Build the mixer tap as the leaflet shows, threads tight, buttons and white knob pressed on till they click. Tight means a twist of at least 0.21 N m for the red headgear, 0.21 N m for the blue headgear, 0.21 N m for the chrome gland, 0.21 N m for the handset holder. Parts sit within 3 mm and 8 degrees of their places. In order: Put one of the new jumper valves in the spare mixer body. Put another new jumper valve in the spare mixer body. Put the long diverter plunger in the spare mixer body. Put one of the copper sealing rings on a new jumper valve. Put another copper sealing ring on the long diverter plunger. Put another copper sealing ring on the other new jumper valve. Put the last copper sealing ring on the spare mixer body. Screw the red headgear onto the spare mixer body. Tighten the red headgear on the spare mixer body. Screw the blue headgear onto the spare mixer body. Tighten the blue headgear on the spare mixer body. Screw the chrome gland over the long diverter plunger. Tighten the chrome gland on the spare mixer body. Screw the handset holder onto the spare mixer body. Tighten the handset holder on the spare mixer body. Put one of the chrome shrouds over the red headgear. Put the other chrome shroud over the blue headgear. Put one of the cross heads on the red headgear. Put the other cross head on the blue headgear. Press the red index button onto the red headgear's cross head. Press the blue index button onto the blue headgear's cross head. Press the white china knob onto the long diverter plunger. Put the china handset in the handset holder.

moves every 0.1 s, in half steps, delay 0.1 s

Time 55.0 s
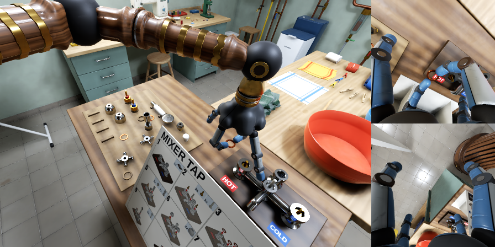C546 R569562157500600500459500591196t500390679i609500679m500609679r391500679e504496237 L538613334500600500589500546026t500522662i621500674m499477662r368500669e437532360

L543510451501518497500
L527516468499512498500
L510520485
L500516496
L497508499
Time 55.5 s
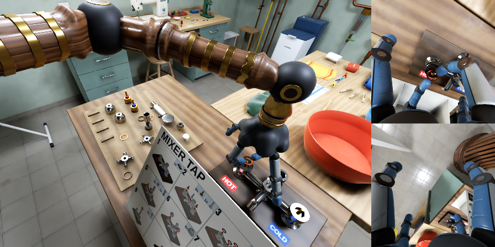C546 R569562157500600500459500591196t500390679i609500679m500609679r391500679e504496237 L548617323500600500594500533026t500522662i621500674m499477662r368500669e449534354

hold
hold
L500496496
Lm501505497
hold
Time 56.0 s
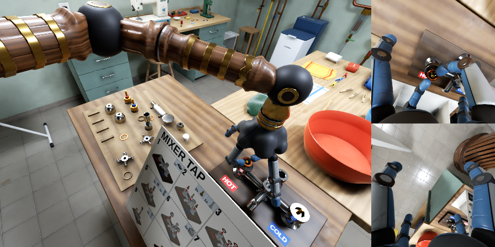C546 R569562157500600500459500591196t500390679i609500679m500609679r391500679e504496237 L548618323500600500594500534026t500522662i621500674m499477662r368500669e449535354

L498498497
hold
hold
L498504497
L498512497
L499514498
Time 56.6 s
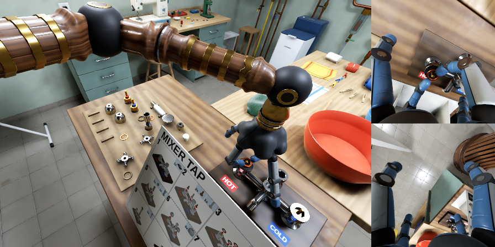C546 R569562157500600500459500591196t500390679i609500679m500609679r391500679e504496237 L548619323500600500594500534026t500522662i621500674m500477662r368500669e449535354

L499510498
hold
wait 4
Lt500498499m500502499
Lt500501500m500501500
Lm500499500
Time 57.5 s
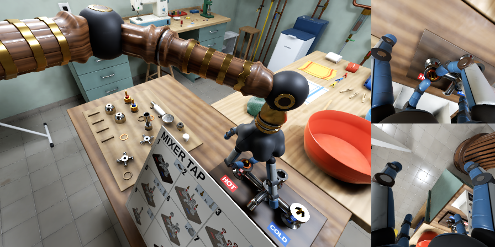C546 R569562157500600500459500591196t500390679i609500679m500609679r391500679e504496237 L548621323500600500594500534026t500522662i621500674m500477662r368500669e449537353

Lt500502500m500498500
Lt500504500i505500498m500496500r498500498
Lt500505500i513500493m500496500r492500494
Li518500488r490500492
Li516500489r490500492
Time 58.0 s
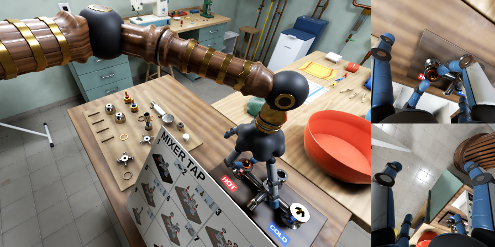C546 R569562157500600500459500591196t500390679i609500679m500609679r391500679e504496237 L548621323500600500594500534033t500527662i627500672m500474662r366500667e449537353

L499490498i512500491
L499476498i507500494r495500496
L489466504500504500500i504500497r496500497
L470464513500506500500
L453474526500512500500
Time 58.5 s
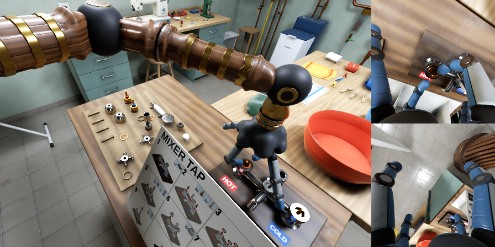C546 R569562157500600500459500591196t500390679i609500679m500609679r391500679e504496237 L548617324500600500595500532036t500528662i645500659m500472662r355500659e448534354

L440490536500524500500r499500499
L432502542500532500500
L430510543501534502500
L429514542501534502500e436516522
L431516541498534501500r498500498e437516519
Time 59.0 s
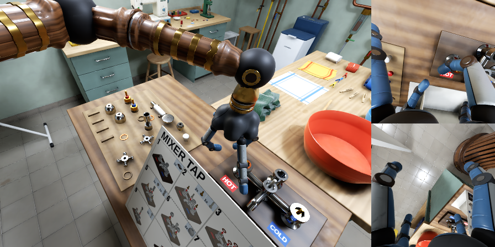C546 R569562157500600500459500591196t500390679i609500679m500609679r391500679e504496237 L531615335501600501600499509036t500528662i646500658m500472662r355500659e431532362

L431516541498534501500
L430516543501534502500
L430518543501534502500
L430518543500532500500
L429518542500532500500
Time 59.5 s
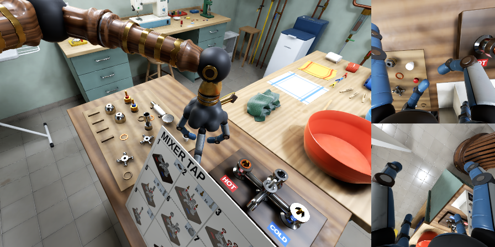C546 R569562157500600500459500591196t500390679i609500679m500609679r391500679e504496237 L514620346500600500598500479036t500528662i646500658m500472662r356500659e410533367

L429518542500534500500
L433518540500534500500
L435518539501532502500
L438518537501532502500
L445518533500534500500e454510497
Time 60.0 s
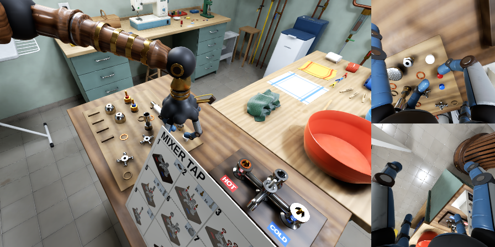C546 R569562157500600500459500591196t500390679i609500679m500609679r391500679e504496237 L495626358501600500585499448036t500528662i646500658m500472662r356500659e391533369

L454518527500532500500
L464520521501530502500
L476520514501524502500
L490520503
L496516498
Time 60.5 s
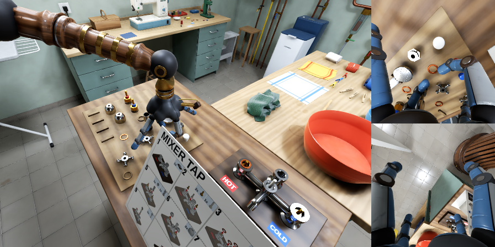C546 R569562157500600500459500591196t500390679i609500679m500609679r391500679e504496237 L481632367500600500564500423036t500528662i646500658m500472662r356500659e380535368

hold
L499500498
hold
hold
hold
L498506497
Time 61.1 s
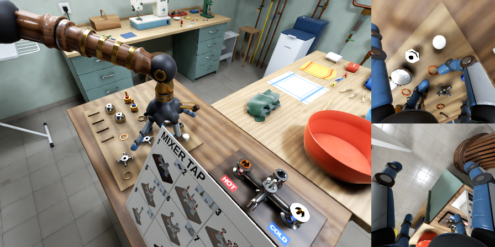C546 R569562157500600500459500591196t500390679i609500679m500609679r391500679e504496237 L481635367500600500564500423036t500528662i646500658m500472662r356500659e380536368

L496516498
L498520497
L499518498
L499514498
L499510498
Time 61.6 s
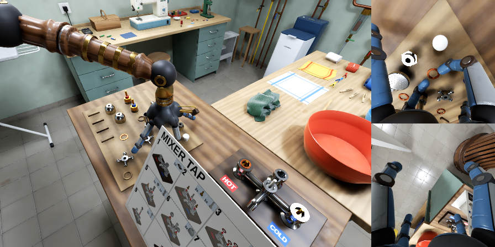C546 R569562157500600500459500591196t500390679i609500679m500609679r391500679e504496237 L481639367500600500564500423036t500528662i646500658m500472662r356500659e381538368

hold
Lt500500501m500499501
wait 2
Lt500496501m500504501r498500498
hold
Lt500496500m500505500
L498500497t500495500m500505500
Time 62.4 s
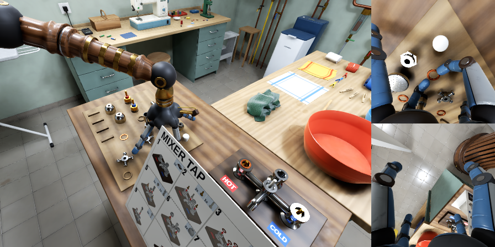C546 R569562157500600500459500591196t500390679i609500679m500609679r391500679e504496237 L481641367500600500564500423030t500525663i646500658m500475663r357500660e381539368

Lm500505500
Lt500500499m500502499
Lt500498497i497500503m500505496r501500500
L499500498i493500506r505500504
Lt500496498i492500506m500506497r506500505
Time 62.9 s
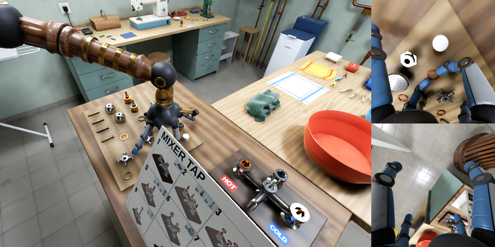C546 R569562157500600500459500591196t500390679i609500679m500609679r391500679e504496237 L481641367500600500564500423027t500523663i645500658m500477663r358500661e381539368

Li492500506r505500504
Li492500506r505500503
Li492500505r505500503
Li492500505r505500503
L499496498i493500504r508500505
